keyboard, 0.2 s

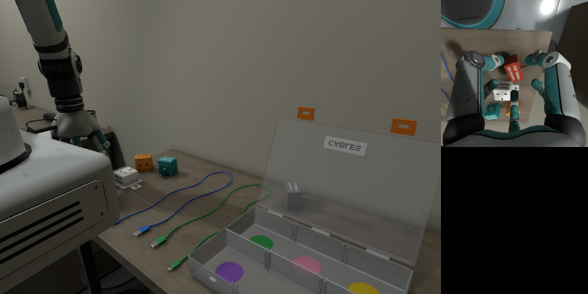R -358 287 661, 0 100 0, 7 0 100, 70, tips 0 -43 147, 41 -13 147, 26 35 147, -26 35 147, -41 -13 147. Base. Camera 1120, -1 35 94, 100 4 0

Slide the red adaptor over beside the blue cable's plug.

> f19 w1 x3 thumb 0 2 0 index -2 1 0 middle -1 -2 0 ring 1 -2 0 little 2 1 0
